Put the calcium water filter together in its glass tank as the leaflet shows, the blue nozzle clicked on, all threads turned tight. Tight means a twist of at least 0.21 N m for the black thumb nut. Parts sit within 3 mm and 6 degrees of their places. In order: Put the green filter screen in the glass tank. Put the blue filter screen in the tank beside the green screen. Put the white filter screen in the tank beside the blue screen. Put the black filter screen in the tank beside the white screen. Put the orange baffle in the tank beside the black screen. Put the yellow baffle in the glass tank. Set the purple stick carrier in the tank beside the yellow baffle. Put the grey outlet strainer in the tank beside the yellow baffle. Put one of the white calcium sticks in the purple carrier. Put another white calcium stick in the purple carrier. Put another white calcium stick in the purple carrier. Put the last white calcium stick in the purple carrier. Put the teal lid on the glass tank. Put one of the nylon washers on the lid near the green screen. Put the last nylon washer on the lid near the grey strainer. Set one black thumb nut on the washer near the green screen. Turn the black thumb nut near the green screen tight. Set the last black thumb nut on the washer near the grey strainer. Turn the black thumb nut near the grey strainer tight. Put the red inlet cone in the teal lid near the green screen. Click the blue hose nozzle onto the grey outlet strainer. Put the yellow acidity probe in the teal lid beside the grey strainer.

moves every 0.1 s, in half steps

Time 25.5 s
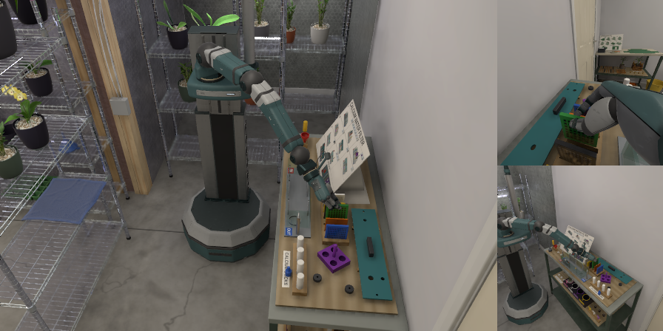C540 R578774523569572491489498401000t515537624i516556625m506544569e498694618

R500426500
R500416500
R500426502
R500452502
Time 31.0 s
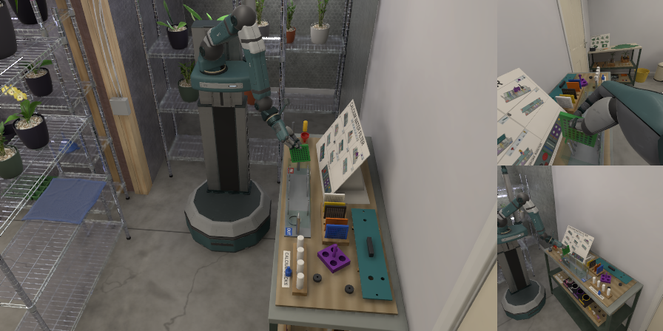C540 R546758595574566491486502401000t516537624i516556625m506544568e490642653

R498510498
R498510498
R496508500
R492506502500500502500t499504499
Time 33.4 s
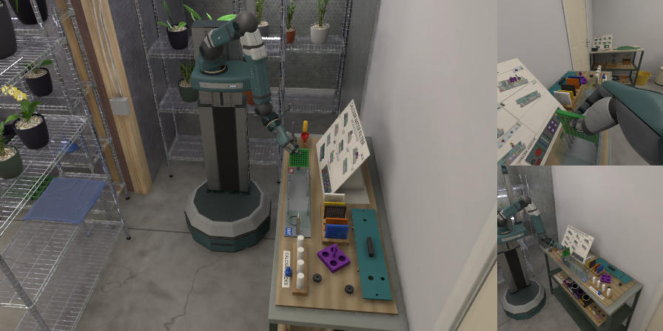C540 R546764594572568491488500401000t515536625i516556625m506544568e492647650

R498472502
R500464500t501505498i500497499
R500468500
R506484498506498506500
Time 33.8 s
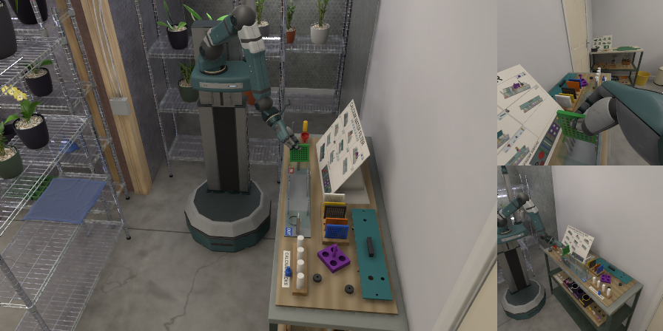C540 R546758594572569492487501401000t515537624i516556625m506544568e490642653

R510500498510496514500
R512506498512494518500
R512508498512494516500
R508506498508496510500
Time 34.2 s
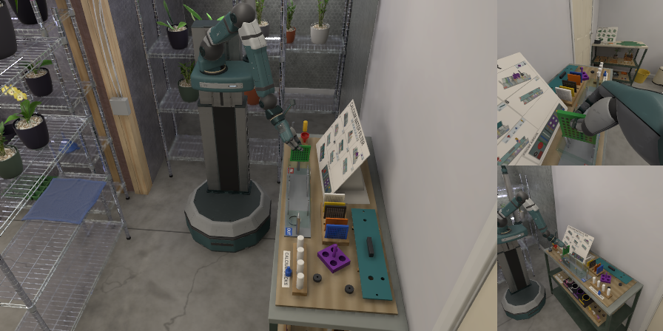C540 R548759594564577501491508401000t515537624i516557625m506544568e490640654

R502502500504498504500
hold
hold
hold
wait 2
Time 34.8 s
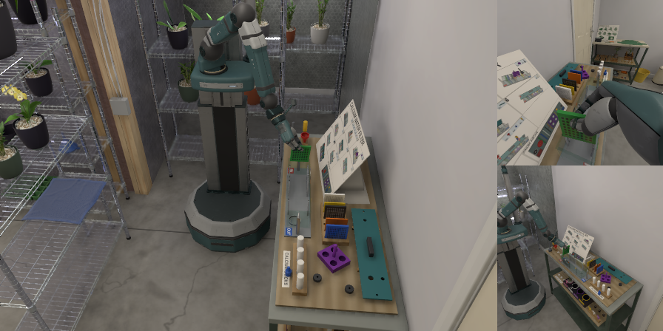C540 R548759594563577501491509401000t515537624i516557625m506544568e490640655

R498500500498502498500
R492502500496504492500
R488506502496506490500
R488506502494508488500
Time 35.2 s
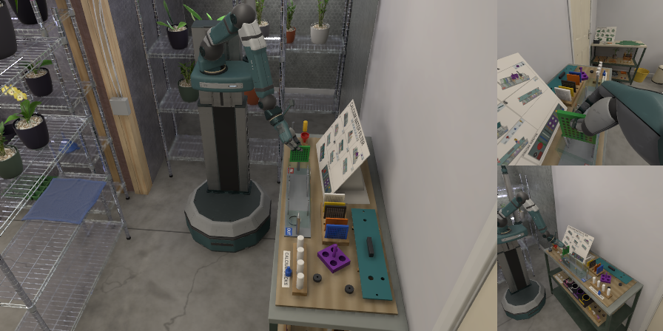C540 R547760594567575498489507401000t515537624i516557625m506544568e490641654

R488504502494508486500t502504499
R488506502494506488500
R492508502
R496510502500502498500
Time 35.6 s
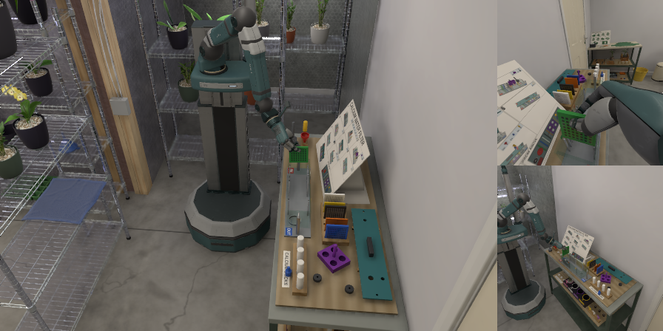C540 R545761594572569493486505401000t515537624i516557625m506544568e490643652

R494508502
R492506502498500500500
R492502500
R496500500
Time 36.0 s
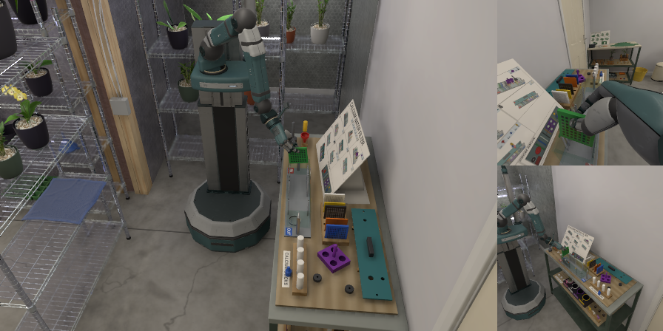C540 R544762595572569492485504401000t516537624i516557625m506544568e491644651

R500502500
R502504500
R502508500
R500510500
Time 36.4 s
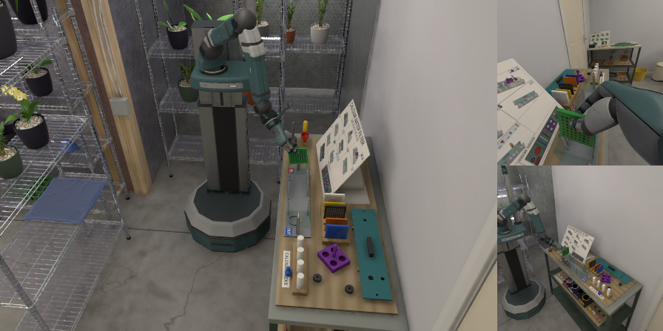C540 R544763595572569492485504401000t516537624i516557625m506544568e491645651

R500512500
R500512500502500500500t499503499
R500514500
R500500500500500500500
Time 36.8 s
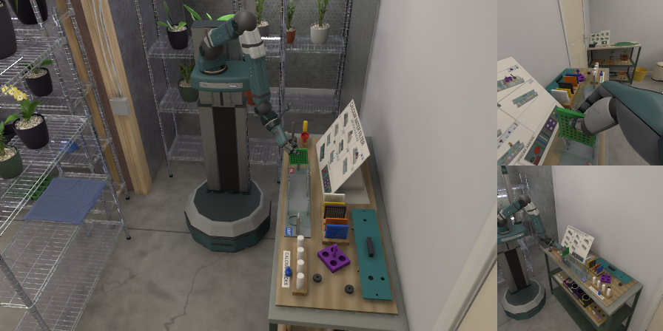C540 R544764594572569492485504401000t516537624i516556625m506544567e491646650

hold
hold
hold
hold
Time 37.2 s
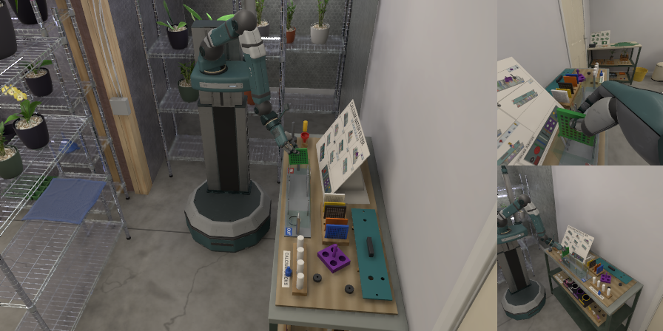C540 R544764594572569492485504401000t516537624i516556625m506544568e491646650

hold
R500486500
R500474500
R500472500498500498500
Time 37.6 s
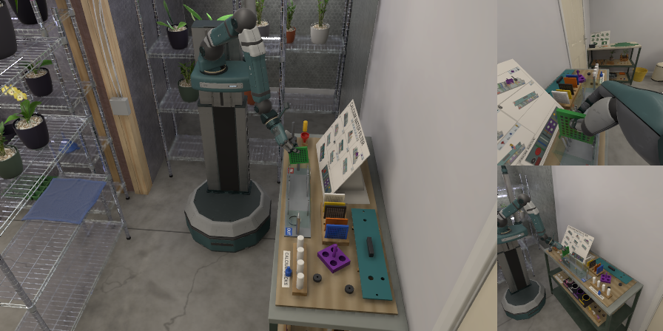C540 R544762594572569492485504401000t515537624i516556625m506544568e490644651

R500480500496500498500
R500494500490498498500
R500504500488496496500
R500506500490498496500
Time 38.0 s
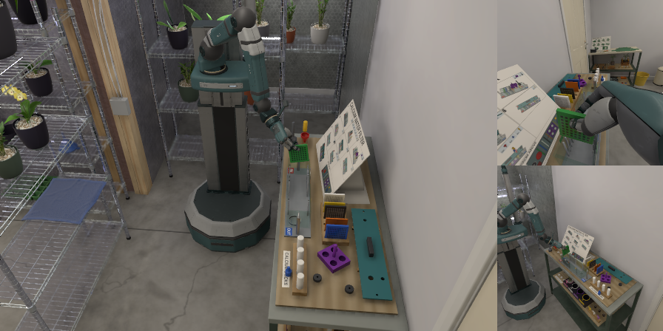C540 R544760594573567489487499401000t515537624i516556625m506544568e490644651

hold
hold
hold
hold
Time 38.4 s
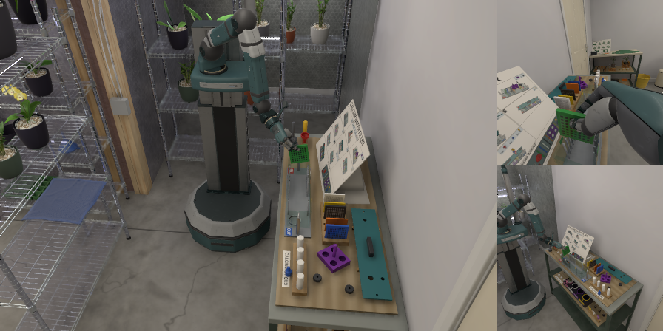C540 R544760594574566488487497401000t515537624i516556625m506544568e491645651

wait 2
R498502500504502500500
R498506498512506500500
R498508496514506500500
R498508498
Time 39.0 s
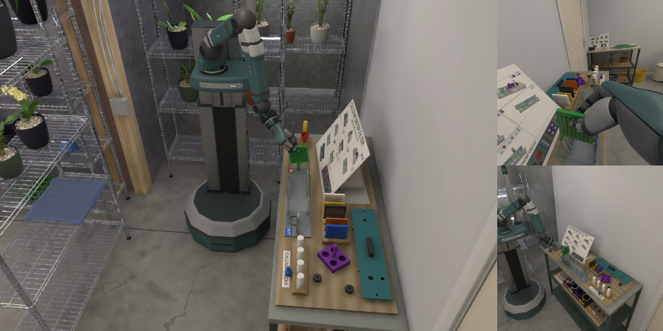C540 R544761594574567490484503401000t515537624i516556625m506544568e490644651

R496508500
R494508502
R492506502498500500500
hold
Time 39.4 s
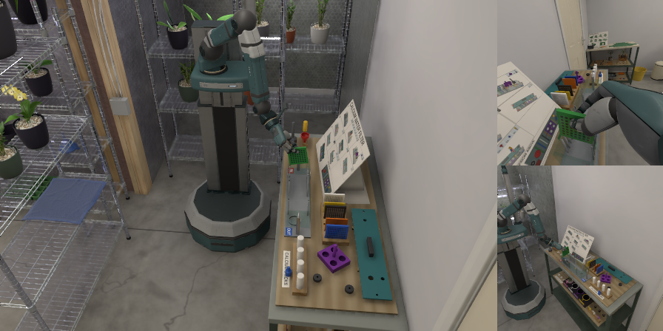C540 R543763594574567490484504401000t515537624i516556625m506544568e491645650

R498502500
R502502500
R502504500
R502508500
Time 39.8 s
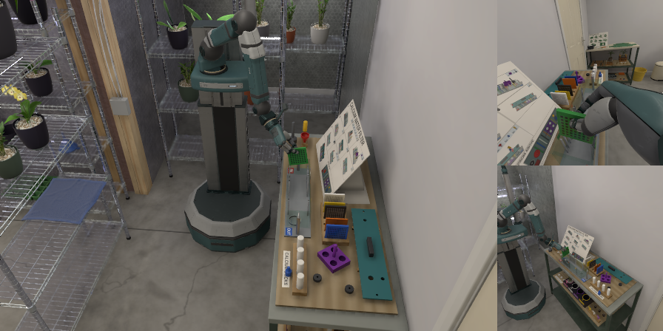C540 R543763594574567490484503401000t515537624i516556625m506544568e491646650

R502510500
R502512500
R502512500
R502512500502500500500
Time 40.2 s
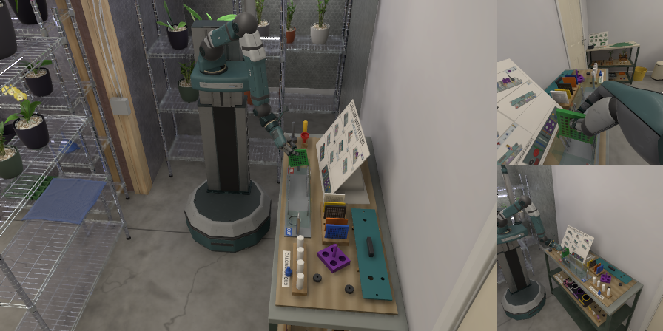C540 R544765594574567490484503401000t515537624i516556625m506544568e492648649

R504510498
R506508498
R506508498502500498500
R506510498
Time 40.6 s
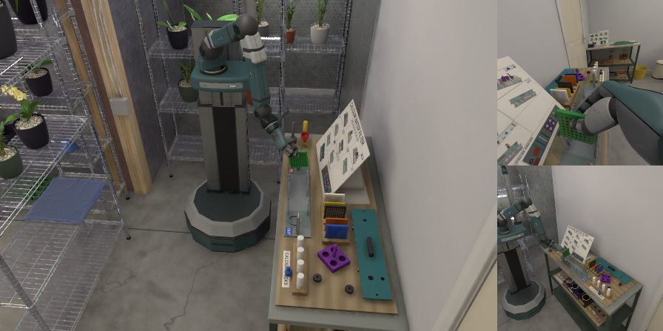C540 R544767594574567491484504401000t515537624i516556625m506544568e493650648

hold
hold
hold
R506510504
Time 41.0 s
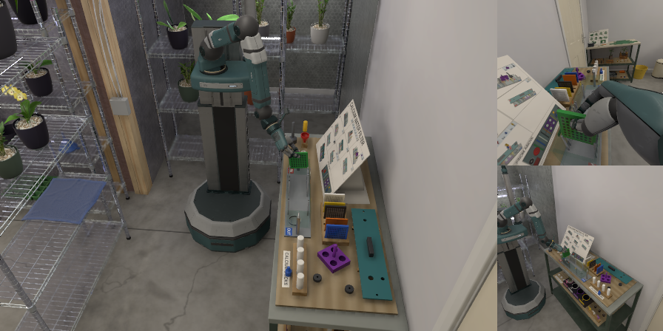C540 R545768593574567491484505401000t514537624i516556625m506544567e493650648

R510520506
R510528506502500498500
R508530502
R504542502
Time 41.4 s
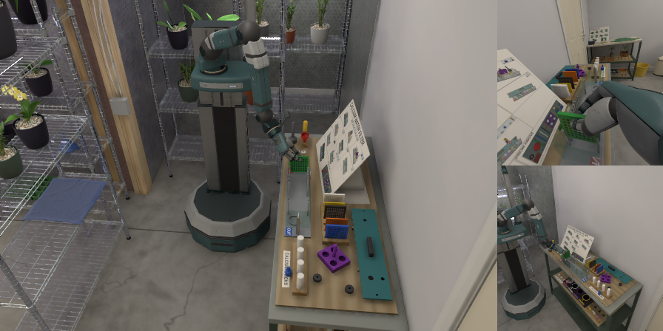C540 R547773594575566492484506401000t514537624i516556625m506544568e495654646

R500554502
R500544500
R500528500
R500518500
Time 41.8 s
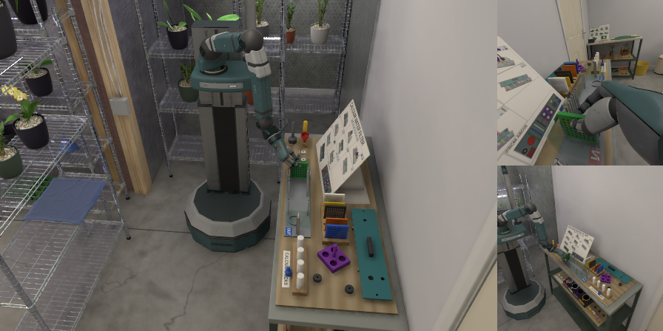C540 R547782594575566492484506401000t514537624i516556625m506544568e497662644

R500516500t501503500
R500510500t500501500i500499500
Rt500499500i500501500
Rt500498500i500502500
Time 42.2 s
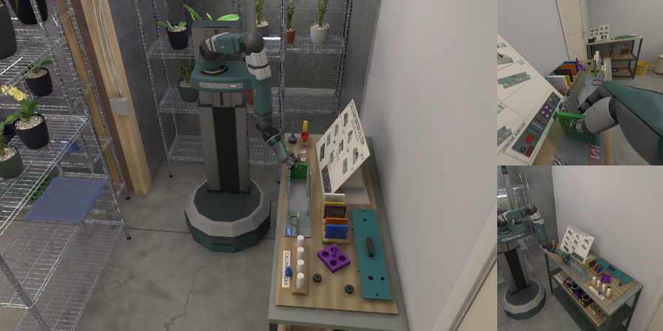C540 R547784594575566492484506401000t514536624i516557626m506544568e498664643

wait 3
R500500500
Rm500500499
R500500498
hold
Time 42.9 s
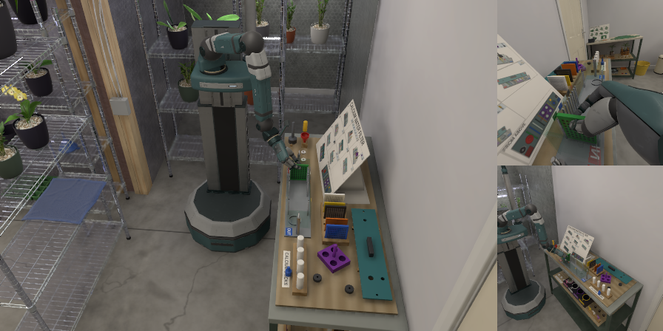C540 R547784594575566492484506401001t514535624i516558625m506544568e498664643

Ri499502500m500500501
Rm500500502
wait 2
R500486500
R500470500
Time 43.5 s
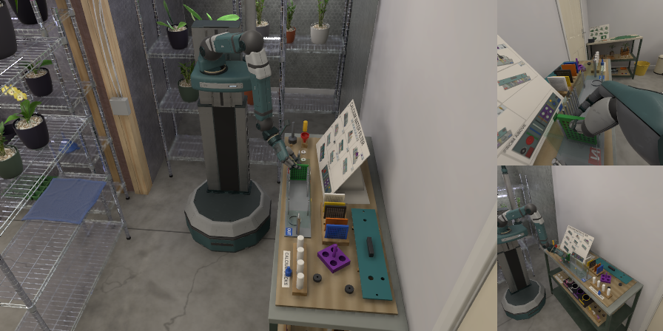C540 R547782594575566492484506401002t514534624i516560625m506544569e498663643

R500464500m500500501
R500466500m500500502
R504472494t501499500m500500502
R510474484t501496500i500503500m500500502
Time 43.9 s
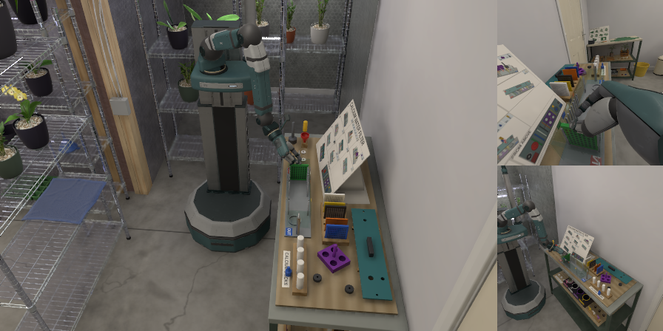C540 R547776593575566492484506401003t514534624i516560625m506544571e496657645

R521482464498498502500m500500502
R533492443498498504500m500500502
R546498421498498504500m500500502
R554498407496498504500
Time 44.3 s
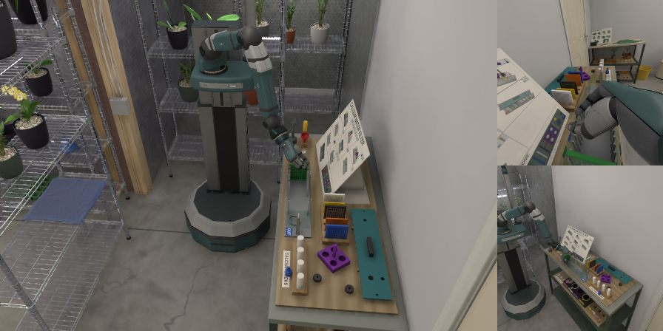C540 R555774580573568492485504401007t515531624i516563625m507544574e496659644

R556498401496498504500
R554498399496498504500
R554498397496498504500
R554498397496498504500
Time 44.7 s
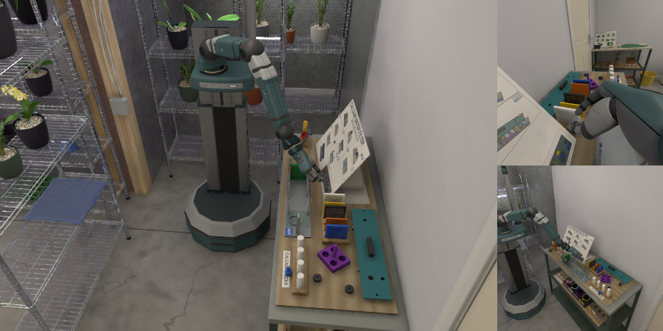C540 R568774560571570491486501401007t515531624i516563625m507544574e498670640

R556498397496498504500
R554498401496498504500
R544500417
R531500437498500502500
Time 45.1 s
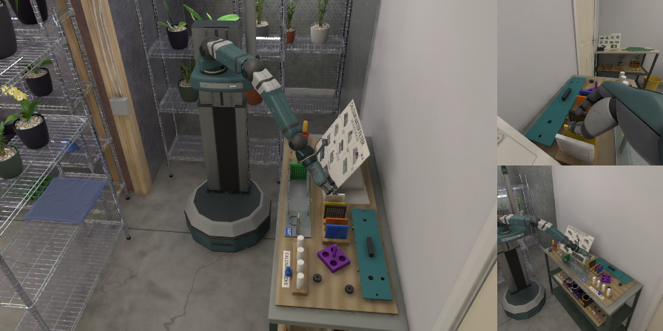C540 R579774541569572491488499401007t515531624i516563625m507544574e499691637

R515500466
R502498488498500500500
hold
hold
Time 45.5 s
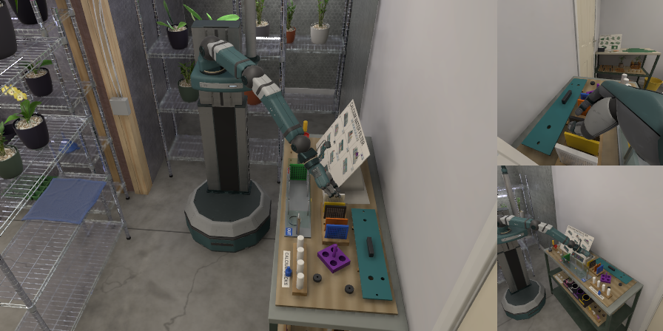C540 R580773539569572491488498401007t515531624i516563625m507544574e499698637

B501500500
B509500500
B523500500
B539500500
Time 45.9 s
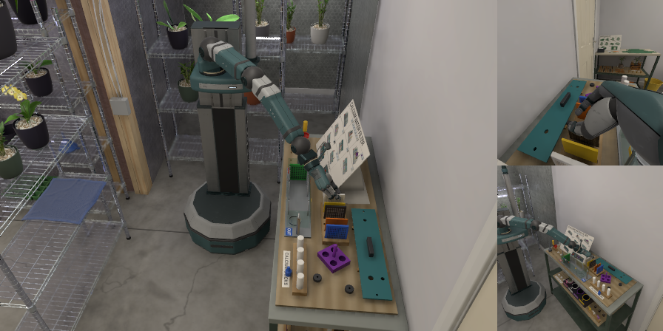C540 R579773535569572490488498401007t515531624i516563625m507544574e499698632

B551500500
R500504496 B557500500
B555500500
B548500501
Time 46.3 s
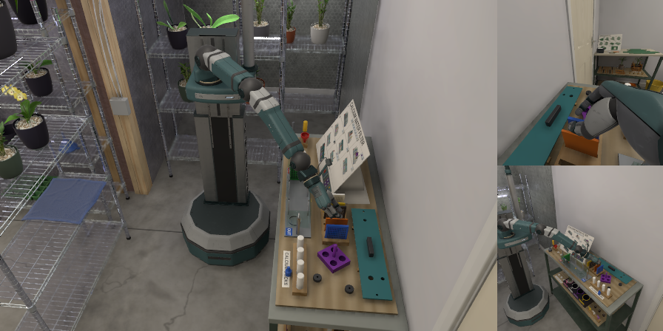C540 R577774509569572490488498401007t515531624i516563625m507544574e496699610

B535500501
B519500500
hold
hold
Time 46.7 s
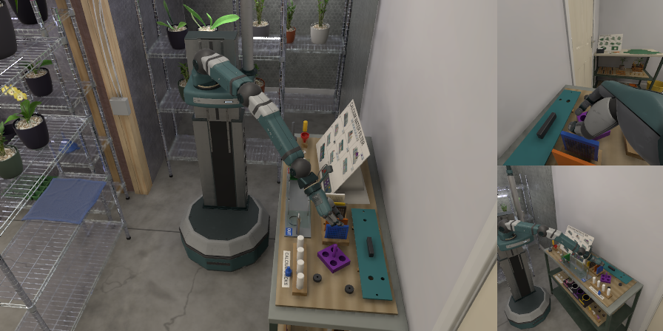C540 R576774503569572490488498401007t515531624i516563625m507544574e496699601

hold
hold
hold
hold
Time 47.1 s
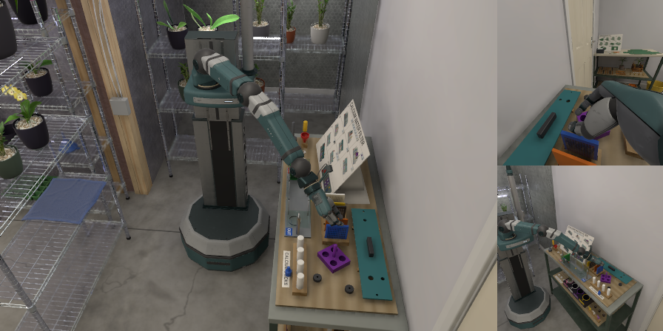C540 R576774503569572490488498401007t515531624i516563625m507544574e496699601

hold
hold
hold
hold
hold
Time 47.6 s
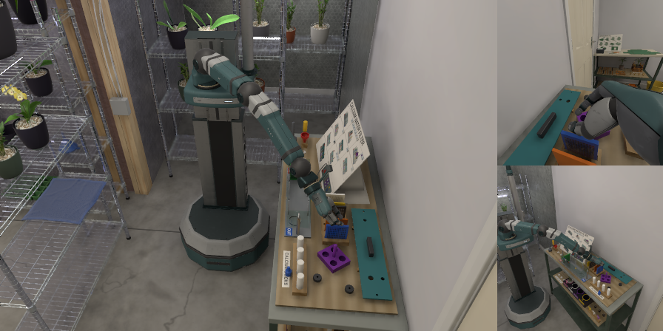C540 R576774503569572490488498401007t515531624i516563625m507544574e496699601

hold
R500516508
R500532516500498500500
R502536518
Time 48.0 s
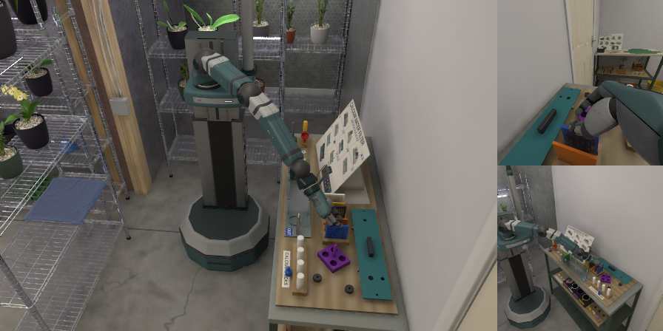C540 R576778505569572491488498401007t515531624i516563625m507544574e496700601

R502530512
R500526506
R500524504
R500520502
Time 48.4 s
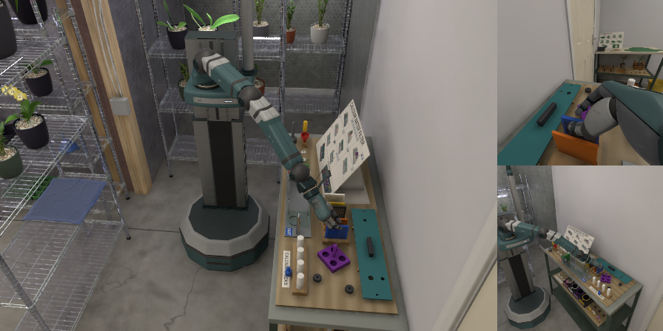C540 R576783506569572491489498401007t515531624i516563625m507544574e496704602

R500518500
hold
R498504500
hold
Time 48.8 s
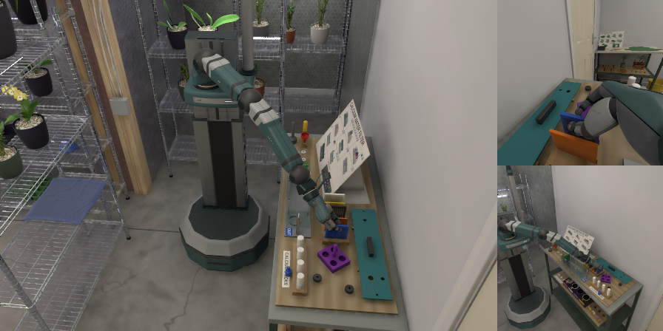C540 R576785506569572491489498401007t515531624i516563625m507544574e496707602

Rt500505500i500495500
hold
Rt500505500i500495500
Rt500504500i501494500
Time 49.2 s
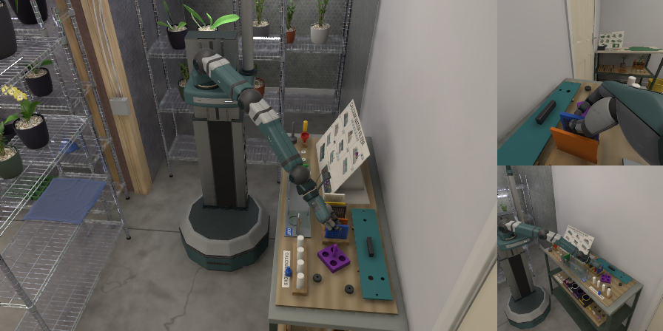C540 R576785506569572491489498401000t515535624i516558626m507544574e496707602

Rt500504500i501495500
Rt500504500i501494500
Rt500503499i500496499
Rt500504498i500496498m500500497
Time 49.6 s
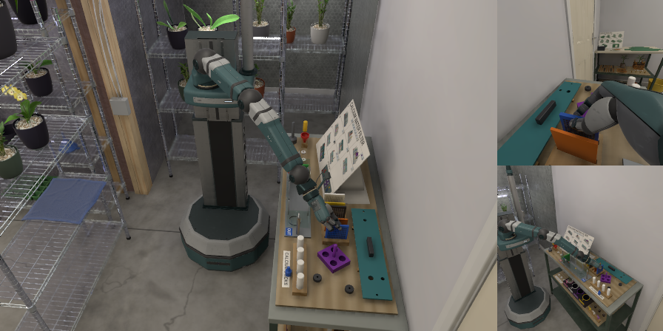C540 R576785506569572491489498401000t515536625i516555627m507544574e496707602

Ri501496497
Rm500500497
Rm500500497
hold
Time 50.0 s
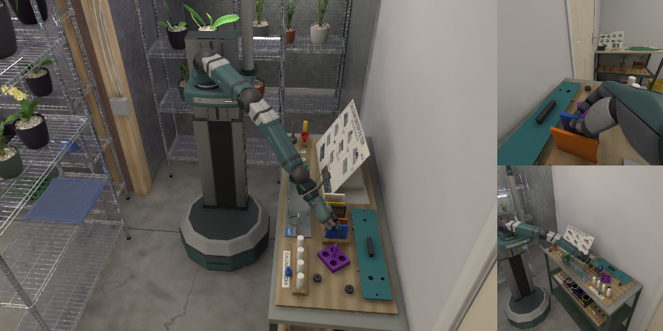C540 R576785506569572491489498401000t515536624i516556625m507544570e496707602

hold
R500478500
R500458500
R500452500
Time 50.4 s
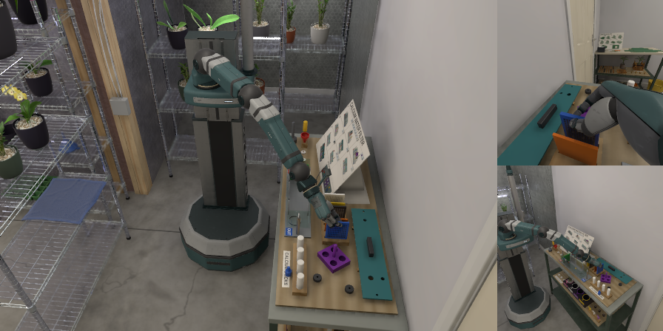C540 R576780506569572491489498401000t515537624i516556625m507544569e496702602

R500462502
R500466500
R500460500
R500436500
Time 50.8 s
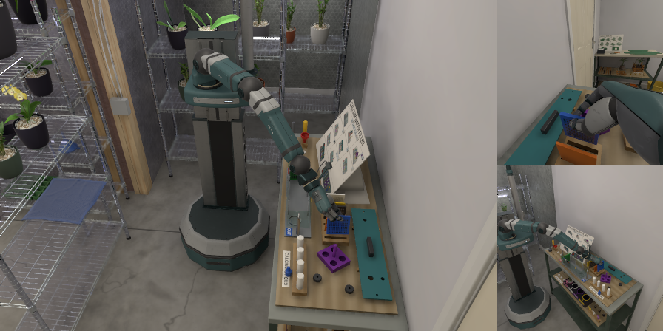C540 R576773506569572491489498401000t515537624i516556625m507544569e496693601

R500418502
R500420500
R500438500t502503499i500497499m500500499
R500466500
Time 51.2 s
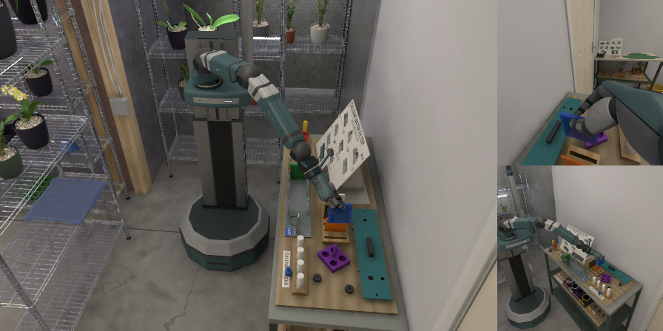C540 R576757506569572491489498401000t515536624i516556625m507544569e495681602

R500488502
hold
hold
B499500500
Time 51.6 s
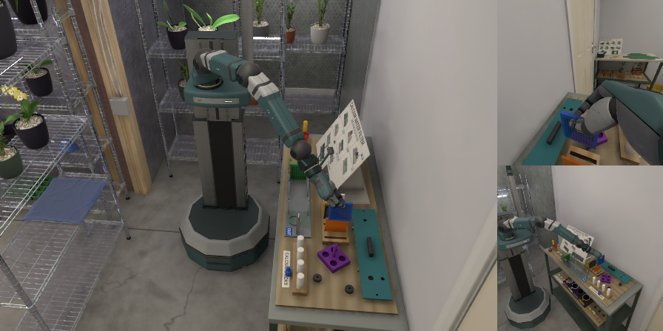C540 R576756506569572491489498401000t516536624i516556625m507544568e495679603

B490500500
R500500500 B475500500
B460500500
R500494508498500500500 B453500500
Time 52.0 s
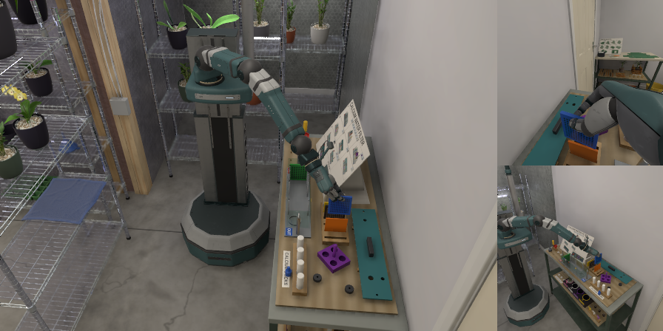C540 R578756518569572491489498401000t516536624i516556625m507544568e496679611

B456500500
B468500500
B485500500
hold
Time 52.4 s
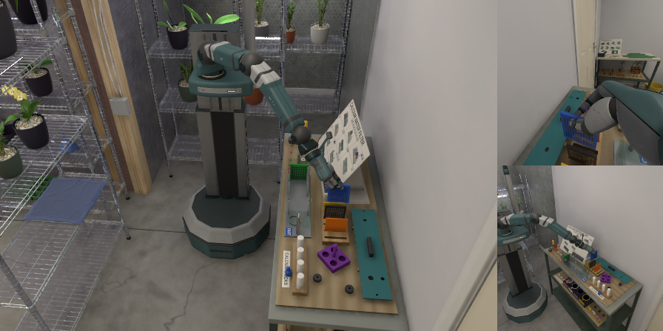C540 R578756529569572491489498401000t516536624i516556625m507544568e498679625

R500502496
Rt499504499
hold
hold
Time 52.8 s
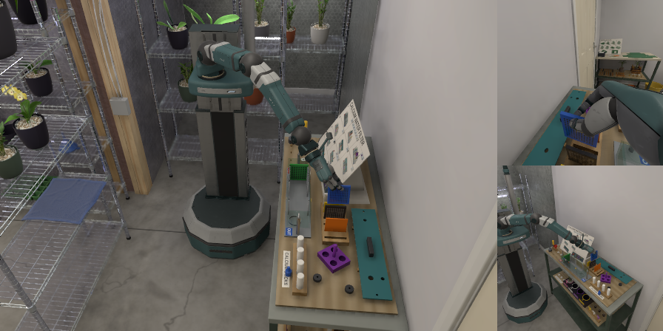C540 R579756529569572491489498401000t515537624i516556625m507544568e498679625

hold
hold
hold
R490498520
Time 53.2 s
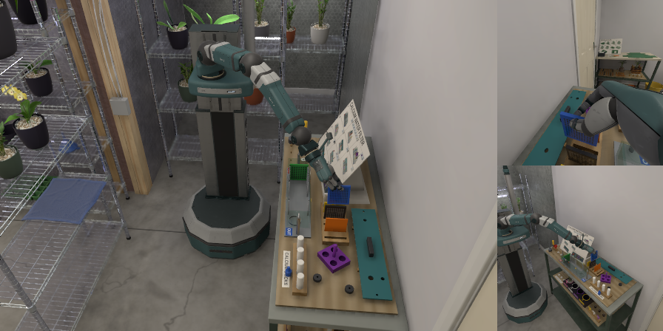C540 R579756529569572491489498401000t515537624i516556625m507544568e498679625

R477498542500500498500
R465494565
R456494581500500498500
R452494589502500498500
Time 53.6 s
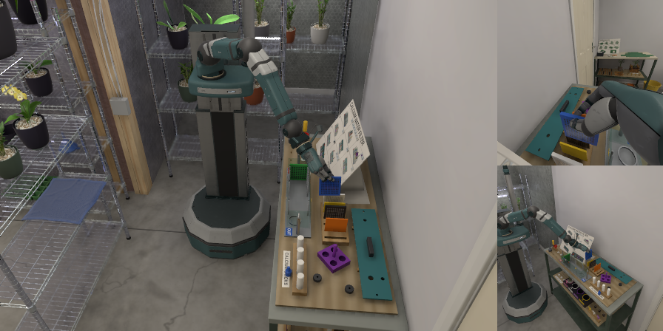C540 R570755543570571491489498401000t515537624i516556625m507544568e496665629

R452494593502500498500
R452494593502500498500t501503499
R452496593502498498500
R452496591502498498500
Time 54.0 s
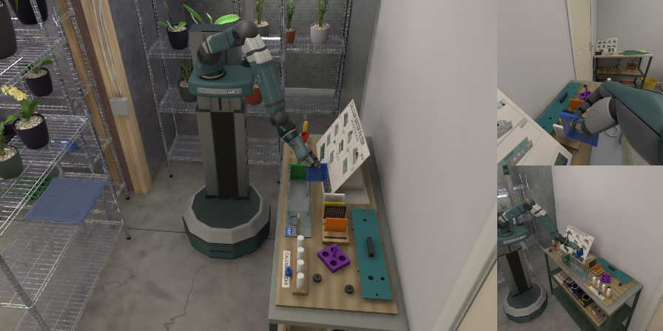C540 R560754562572569492489499401000t515536624i516556625m507544568e492650635

R454496591
R454494591502498498500
R456496591502498496500
R460498581
